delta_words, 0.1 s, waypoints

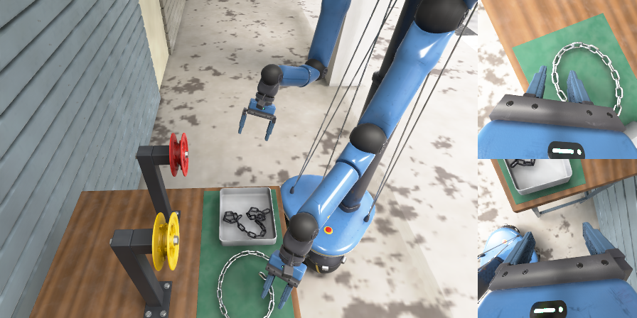R 55 750 863, -27 89 -36, -96 -24 12, 94. L 95 868 305, -34 78 -53, -85 0 53, 42. Camera 930, 0 72 70, 100 0 0

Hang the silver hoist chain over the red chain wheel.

R right 0 L away 1 tipaway 0
